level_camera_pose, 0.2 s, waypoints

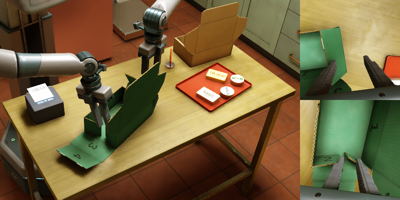R -107 1069 1075, 24 96 -12, 82 -27 -51, 32. L 61 1009 1306, 0 100 0, 56 0 83, 70. Base. Camera 1148, 4 66 75, 100 -6 0
R473767519524596488582473449032 L515752576500600500556500583070 B500500500

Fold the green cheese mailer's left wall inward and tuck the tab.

R472772519521597488582476448034 L510753569500600500556500583070
